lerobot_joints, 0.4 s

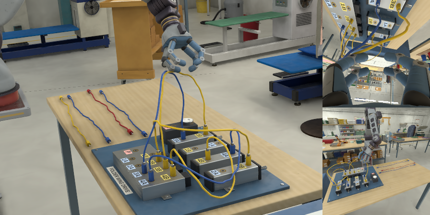R joints 4 39 101 -58 53 25, 750 -216 276, 2 -68 -73, 97 18 -14, 32, tips 18 -24 130, 18 24 131, -18 24 130, -18 -24 131. Torso joints 567. Base. Camera 151 -1615 661, 32 89 -31, 93 -36 -7
{"j1.pos": 4.5, "j2.pos": 39.0, "j3.pos": 101.0, "j4.pos": -58.5, "j5.pos": 52.7, "j6.pos": 24.6, "grip.pos": 25, "thumb_x.pos": 18.4, "thumb_y.pos": -23.7, "thumb_z.pos": 130.4, "index_x.pos": 18.4, "index_y.pos": 24.2, "index_z.pos": 130.7, "middle_x.pos": -18.4, "middle_y.pos": 23.7, "middle_z.pos": 130.3, "ring_x.pos": -18.4, "ring_y.pos": -24.0, "ring_z.pos": 130.6, "t1.pos": 567.0, "forward.pos": 0.0, "left.pos": 0.0, "turn_left.pos": 0.0}

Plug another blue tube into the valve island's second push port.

{"j1.pos": 2.6, "j2.pos": 35.8, "j3.pos": 102.2, "j4.pos": -56.1, "j5.pos": 54.9, "j6.pos": 20.7, "grip.pos": 25, "thumb_x.pos": 18.4, "thumb_y.pos": -23.9, "thumb_z.pos": 130.8, "index_x.pos": 18.4, "index_y.pos": 24.3, "index_z.pos": 130.6, "middle_x.pos": -18.4, "middle_y.pos": 23.9, "middle_z.pos": 130.2, "ring_x.pos": -18.4, "ring_y.pos": -24.2, "ring_z.pos": 130.5, "t1.pos": 567.0, "forward.pos": 0.0, "left.pos": 0.1, "turn_left.pos": 0.0}
